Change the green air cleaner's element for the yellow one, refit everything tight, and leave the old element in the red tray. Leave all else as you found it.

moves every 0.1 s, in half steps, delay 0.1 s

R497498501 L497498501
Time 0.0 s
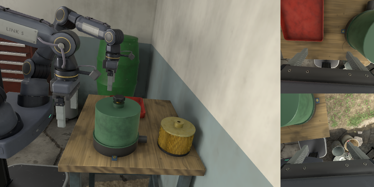C522 R450584383500600500503500400110e374510375 L473586467500600500503500400110e406516507

R497494501 L497494501
R497482501e502482501 L497482501e500484500
R497464501e502466501 L499464502e502466501
R499448502e500454500 L499448502e500454500
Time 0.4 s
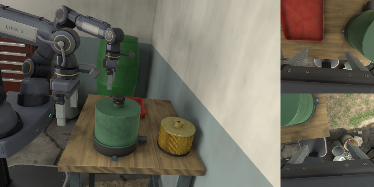C522 R450582383500600500503500400110e374509375 L473584467500600500503500400110e406515507

R497444501e500456500 L497446501e500456500
R497450501e500458500 L497450501e500458500
R499456502e503460499 L497456501e500460500
R499460502e503460499 L499460502e501460498
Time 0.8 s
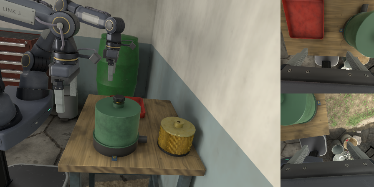C522 R450571383500600500503500400110e373499375 L473573467500600500503500400110e406506507

R497458501e503458499 L497458501e501458498
R497466501e503458499 L497466501e502458501
R497478501e504466500 L497478501e504468502
hold
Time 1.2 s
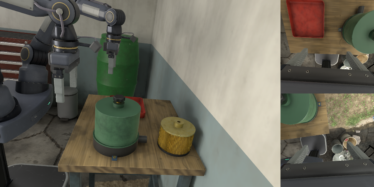C522 R450564383500600500503500400110e374491375 L473565467500600500503500400110e406497507

hold
hold
hold
R499498502 L497498501
B503498494
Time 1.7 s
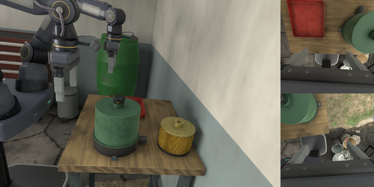C522 R450563383500600500503500400110e374489375 L473565467500600500503500400110e406495507

B510492480
B519485462
B527479447
B531476440
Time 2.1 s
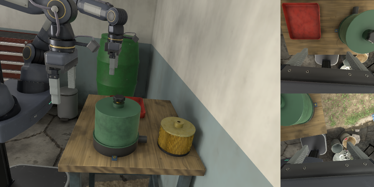C522 R450563376500600500498500400110e374489371 L477565458500600500498500400110e413495501

B531475439
R496498500 B526478448
B519485462
B509493480
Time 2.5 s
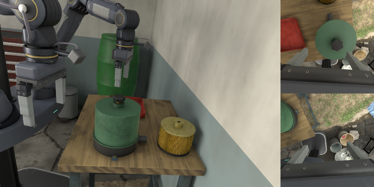C522 R449564349500600500481500402110e372489358 L489566426500600500481500402110e432495480

hold
hold
hold
hold
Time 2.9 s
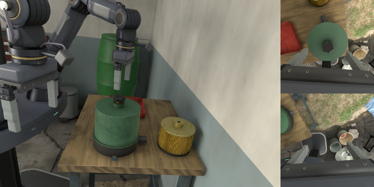C522 R446563345500600500478500402110e370489356 L489565420500600500478500403110e435495476

hold
hold
hold
R504500515500504500460 L502500516499502497460
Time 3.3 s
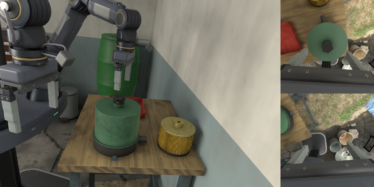C522 R447563345500600500478500403110e371489356 L490565420500600500478500403110e435495475

R515502531500512500460 L505504533497506492500
R529502557500520500460 L512508562496510485500
R539502579498528499500 L517510584494514480500
R544504592500532500462 L521512599493518477500
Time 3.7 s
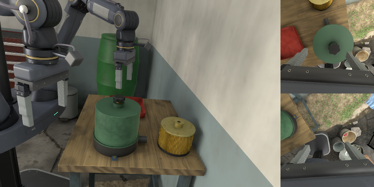C522 R451564353500600500468500405093e374489355 L492567428507600498472500404110e433493481

R547506595500534500500 L520512603492518474500
R548506594500536500500 L520512603491518476500
R549504596501536498500 L520510603491518476500
R549506596501536498500 L521510601489518475500
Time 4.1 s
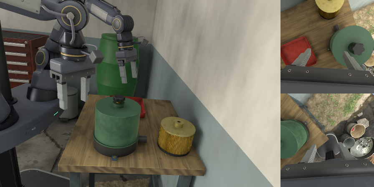C522 R461565372499600500445499416062e385490356 L496570450524597489460500408085e422490497

R548506594501536498500 L520510599488518477500
R548506594500536500500 L518510598488518477500
R550506594500536500500 L517510591489516480500
R548506594501536498500 L511506568492512483500
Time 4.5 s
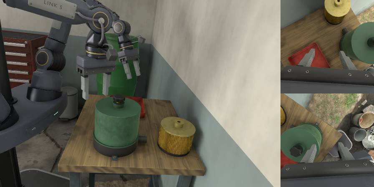C522 R472567392499600500425499433062e399492362 L501572470537590477448500414070e412489508

R547504591501536498500 L507502543494508489500
R547504591501534498500 L502500521
R543506585501532498500
R531504562500524500500
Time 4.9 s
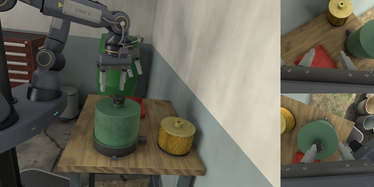C522 R483568412500600500411500454062e413496374 L502573479542586472444500417070e408489511

R519502541500516500500
R509500519501508498500
hold
hold
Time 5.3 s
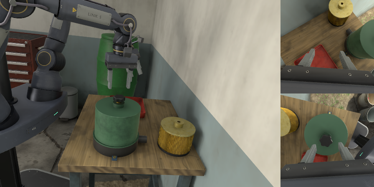C522 R487569420500600500407500464062e419499382 L502573479542586472444500417070e408489511

hold
hold
R497498497
R495498496 L495496498500502500500
hold
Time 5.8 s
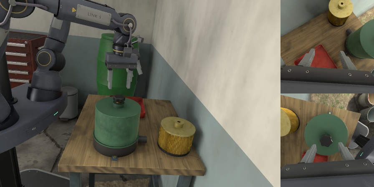C522 R487569419500600500407500464062e419499381 L502573478542586472444500417070e408489511

hold
hold
R500512500500502500496
R502528501
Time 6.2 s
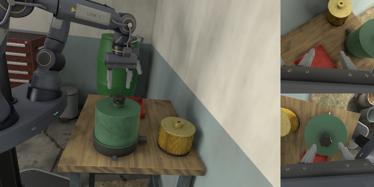C522 R486569419500600500407500464062e419498381 L502573478541587472444500417070e408489511

R504548502500504500500
R504560502
R500552500
R498538499
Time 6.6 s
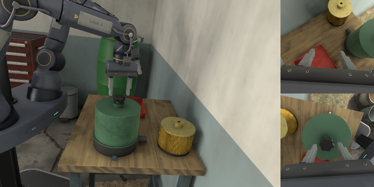C522 R488578420500600500406500466058e421500382 L502573478541587472444500417070e408489511

R498516499
hold
R496498500
R496498500500500500477e503504493
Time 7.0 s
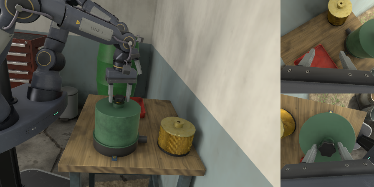C522 R488583420500600500406500466058e423501382 L502573478541587472444500417070e408489511

R498498499
hold
hold
hold
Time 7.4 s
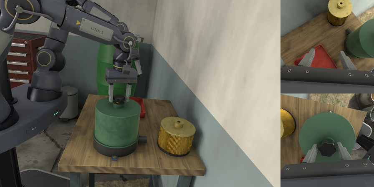C522 R488583420500600500406500466048e423502381 L502573478541587472444500417070e408489511

hold
R496500498500476500500
R496500498500432500500
R496500498500398500500
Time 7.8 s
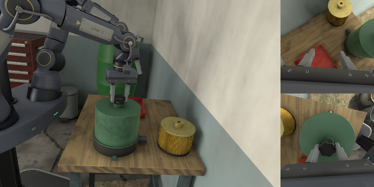C522 R488583420500600500408500461044e423502381 L502573478541586472444500417070e408489511

R496500498500384500500
R496498498500386500500
R496498498500382500500
R496498498500410500500
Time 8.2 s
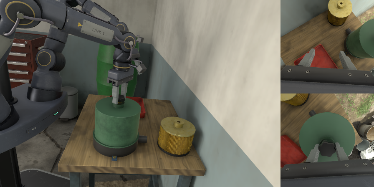C522 R488583420500600500462500407044e425504377 L502573478541587472444500417070e408489511

R496498498500454500500
hold
hold
R496500498500500500512
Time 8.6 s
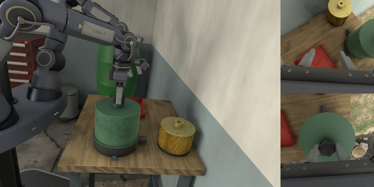C522 R488583420500600500503500400044e426505375 L502573478541587472444500417070e408489511

hold
hold
hold
hold
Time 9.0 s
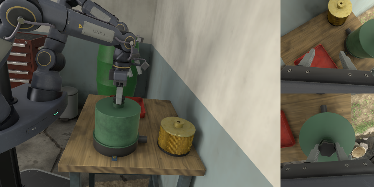C522 R488583420500600500503500400045e426505375 L502573478541586472444500417070e408489511

hold
R499496497
R510488493
R515482487
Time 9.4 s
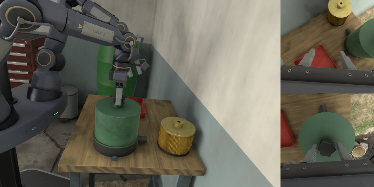C522 R488583420500600500503500400056e426505374 L502573478541587472444500417070e408489511

R493486490
R466494493
R450496484e472480474
R453496473
